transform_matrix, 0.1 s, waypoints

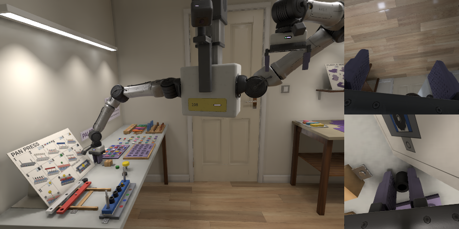R 215 -725 804, 0 0 -100, 16 -99 0, 21. L 342 336 1347, 0 0 -100, 0 -100 0, 94. Base. Camera 1069 288 1333, -88 -44 -19, -44 90 -5
right matrix: 0.988 0.157 0.001 0.215 0.157 -0.988 -0.002 -0.725 0.000 0.002 -1.000 0.804; gripper: 0.021
left matrix: 1.000 0.001 0.000 0.342 0.001 -1.000 0.000 0.336 0.000 0.000 -1.000 1.347; gripper: 0.094
base: 0.000 0.000 0.000

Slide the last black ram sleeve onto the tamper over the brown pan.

right matrix: 0.987 0.158 0.000 0.216 0.158 -0.987 -0.001 -0.723 0.000 0.001 -1.000 0.810; gripper: 0.016
